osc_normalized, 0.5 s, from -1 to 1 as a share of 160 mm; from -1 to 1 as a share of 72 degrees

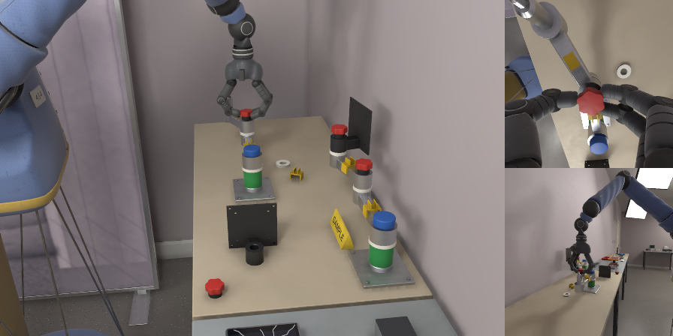R 692 102 164, 0 -2 -100, 95 -30 1, 29, tips 0 -26 158, 15 25 159, -15 27 160. Base. Camera 447 -1354 712, 16 88 -44, 98 -19 -3

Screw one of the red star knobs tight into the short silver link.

[0.013, -0.002, 0.001, 0.003, -0.020, -0.762, 0.83, 0.000, 0.012, 0.001, 0.000, -0.007, 0.002, 0.000, -0.017, -0.002, 0.000, 0.000, 0.000]
